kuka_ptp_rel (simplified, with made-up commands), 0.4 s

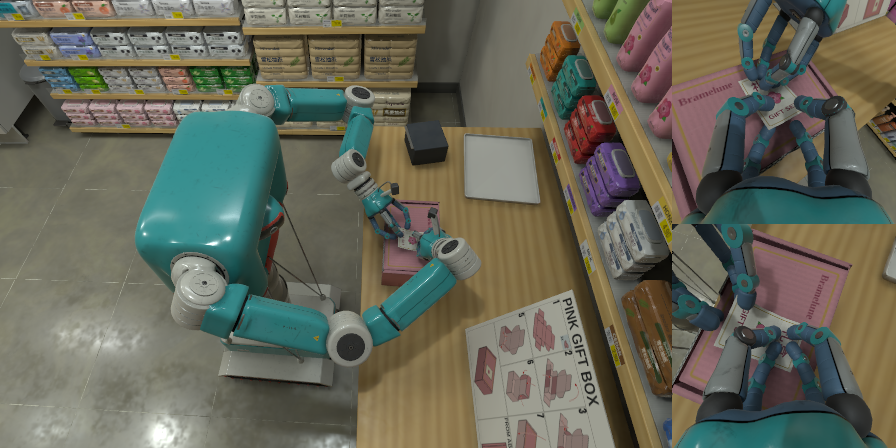R joints 68 19 -35 63 -88 90 -109, 517 -1 957, -24 64 -73, 85 -23 -47, 13, tips 0 -14 123, 14 0 123, 0 12 123, -13 0 123. L joints 63 40 -61 129 -151 71 27, 450 12 971, 64 -51 -57, 3 -73 69, 34, tips 0 24 123, 23 0 123, 0 -24 124, -19 0 123. Torso joints 412. Base. Camera 381 -563 1891, -9 54 -84, 99 9 -5

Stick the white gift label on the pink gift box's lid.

R: GRIP(36.1)
R: SET_middle({middle_x 0.0, middle_y 1.0, middle_z 1.0})
R: SET_ring({ring_x -1.9, ring_y 0.0, ring_z 1.4})
L: PTP_REL {A1 0.01, A2 0.94, A3 0.50, A4 0.08, A5 0.84, A6 -0.59, A7 -0.48}
L: GRIP(34.5)
